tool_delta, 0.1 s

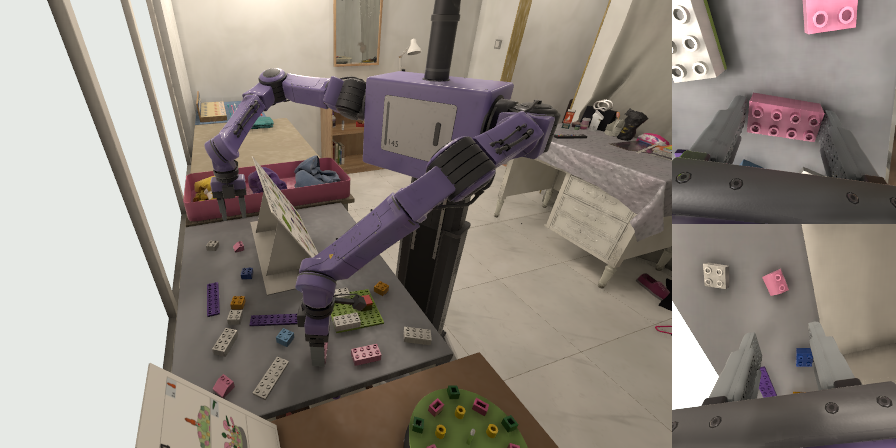R -317 514 887, 0 100 0, 97 0 24, 47. L -36 648 503, 0 100 0, -7 0 -100, 70. Base. Camera 667, 0 53 85, 100 0 0

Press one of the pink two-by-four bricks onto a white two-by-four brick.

L500500500500500500483 B500500500
